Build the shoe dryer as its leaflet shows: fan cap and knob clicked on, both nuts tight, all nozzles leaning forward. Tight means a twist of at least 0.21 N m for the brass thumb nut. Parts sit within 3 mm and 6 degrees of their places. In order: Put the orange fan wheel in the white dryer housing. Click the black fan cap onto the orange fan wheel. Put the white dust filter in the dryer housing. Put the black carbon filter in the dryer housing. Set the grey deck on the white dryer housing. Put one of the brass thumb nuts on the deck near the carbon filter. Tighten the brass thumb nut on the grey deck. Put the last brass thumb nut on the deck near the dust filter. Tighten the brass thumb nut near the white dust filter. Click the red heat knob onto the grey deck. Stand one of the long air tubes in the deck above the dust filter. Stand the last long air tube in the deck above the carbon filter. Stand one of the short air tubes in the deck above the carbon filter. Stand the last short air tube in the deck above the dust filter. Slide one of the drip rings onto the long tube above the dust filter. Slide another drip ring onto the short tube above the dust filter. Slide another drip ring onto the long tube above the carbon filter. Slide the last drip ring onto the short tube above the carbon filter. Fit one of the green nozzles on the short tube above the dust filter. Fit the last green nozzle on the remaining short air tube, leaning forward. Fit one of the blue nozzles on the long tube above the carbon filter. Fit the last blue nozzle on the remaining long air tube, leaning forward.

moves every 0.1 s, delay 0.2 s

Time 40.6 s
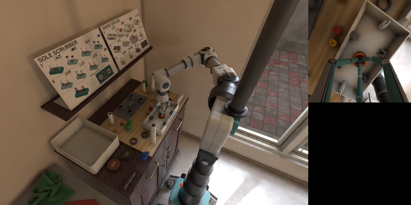C545 R520742463500600500589500455010t500490698i511507698m491507698e594647507

hold
R501500498
R501496498
hold
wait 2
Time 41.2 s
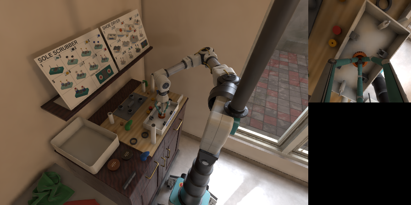C545 R520742463500600500589500455010t500489699i510506698m491506698e594647507

R500497498
R500496499
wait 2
R500497498t500510496i484492494m516491493
R500498498t500503499i495497498m505497498
Rt500499500i501500500m499500500
Rt500499500i501500500m499500500
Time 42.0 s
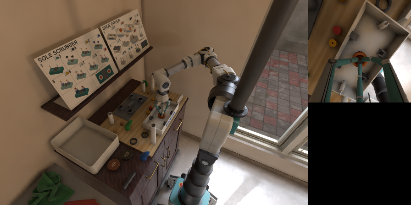C545 R520742463500600500589500455013t500488699i512507699m490507699e594647507

Rt500498500i501501500m499501500
Rt500498500i501501500m498501500
Rt500497500i502501500m497501500
Rt500499500i500500499m499500500
R501493499t500494500i505503500m495503500
R502483499t500489500i510506500m490505500
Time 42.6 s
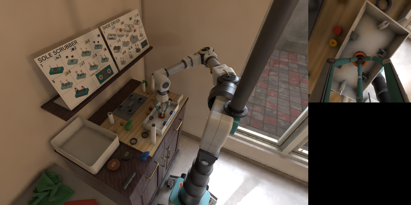C545 R520742463500600500589500455019t500485699i514508699m487508699e594647507

R509474507t500490501i509505501
R518469518
R531472532t500498500
R540479542500501500500
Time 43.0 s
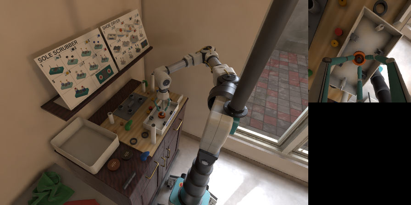C545 R523734466500600500589500455040t500474700i523514699m477513699e599644507

R545487548
R547493549501501500500
R547499550501501500500
R546503550
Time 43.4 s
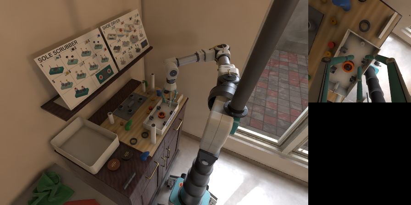C545 R536729481499600500589500454041t500473699i523514699m477513699e617641506

R544508548500501500500
R540511544
R534514536
R527516528e518499491
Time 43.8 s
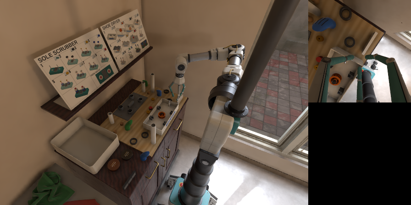C545 R554732501499600500588501453041t500473699i523514699m477513699e641638498

R517516518e510501496
R509514509e503502499
R503509502e500501501
Re500500501
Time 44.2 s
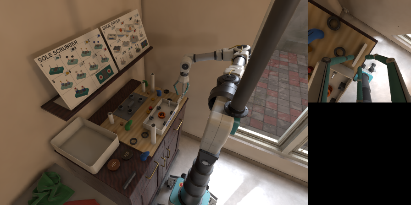C545 R561737509499600500588500453041t500473699i523514699m477513699e645637495

hold
hold
hold
R500506498500501499500
R499513499
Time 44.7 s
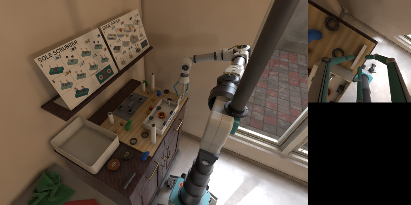C545 R561739510499600500588501453041t500473699i523514699m477513699e645637495

R499517499
R499516499t500502500i498498500m502499500
R501513498t500504500i496497500m504498500
R501510498t500504500
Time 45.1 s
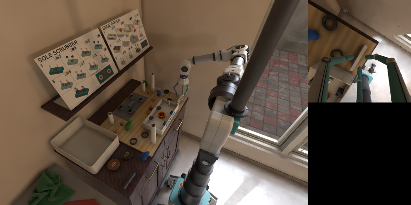C545 R561744510500600500588500452041t500473699i523514699m477513699e642638497

R501506498t500504500i496498500m504498500
R500502499t500504500i496498500m503498500
Rt500504500i496498500m503498500
Rt500504500i496498500m503498500
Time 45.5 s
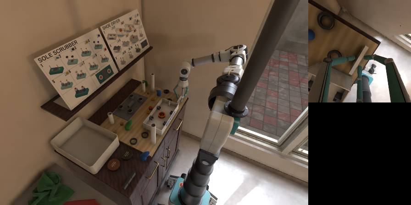C545 R561747510500600500588500452031t500478699i519511699m481511699e641639497

Rt500504500i496498500m503498500
Rt500504500i496498500m503498500
Rt500504500i496498500m503498500
Rt500499500i496497500m503498500
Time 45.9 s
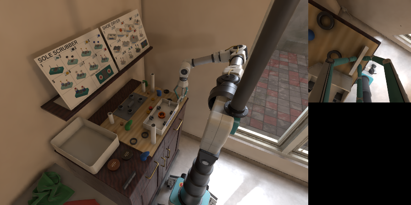C545 R561748510500600500588500452019t500484699i513508699m486508699e641639497

Rt500499500i500499500m504498500
Rm504498500
Rm504498500
Rt500504499i495497498m503498499
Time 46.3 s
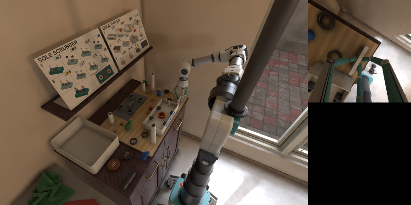C545 R561748510500600500588500452015t500483700i510506700m489507699e641639497

Rt500508497i489493496m508495496
Rt500512496i484491494m512492494
Rt500512496i489492495
R500497498t500512496i492492496m508492496
